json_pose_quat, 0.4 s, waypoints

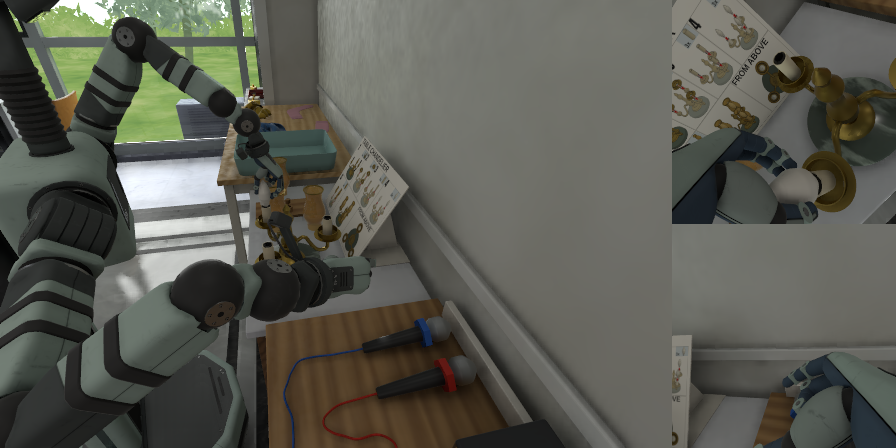R 457 -419 287, 41 72 -57, 87 -49 1, 47, tips 12 -1 104, 12 79 105, 5 37 62, -9 34 55. L 464 46 205, -35 11 -93, -89 28 37, 31, tips 13 -17 104, 20 -60 105, 5 -60 105, -8 -34 49. Base. Camera 229 -776 648, 42 72 -55, 87 -49 1
{"right": {"position": [0.457, -0.419, 0.287], "rotation": [0.232, -0.764, -0.447, -0.403], "gripper": 0.047, "thumb": [0.012, -0.001, 0.104], "index": [0.012, 0.079, 0.105], "middle": [0.005, 0.037, 0.062], "ring": [-0.009, 0.034, 0.055]}, "left": {"position": [0.464, 0.046, 0.205], "rotation": [0.108, 0.582, -0.792, -0.152], "gripper": 0.031, "thumb": [0.013, -0.017, 0.104], "index": [0.020, -0.060, 0.105], "middle": [0.005, -0.060, 0.105], "ring": [-0.008, -0.034, 0.049]}, "base": [0.000, 0.000, 0.000]}

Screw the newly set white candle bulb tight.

{"right": {"position": [0.458, -0.419, 0.287], "rotation": [0.232, -0.764, -0.447, -0.402], "thumb": [0.012, -0.002, 0.104], "index": [0.012, 0.080, 0.105]}, "left": {"position": [0.462, 0.044, 0.205], "rotation": [0.033, 0.187, -0.964, -0.188], "gripper": 0.016, "thumb": [0.012, -0.030, 0.101], "index": [0.019, -0.053, 0.104], "middle": [0.005, -0.054, 0.104], "ring": [-0.008, -0.035, 0.047]}}
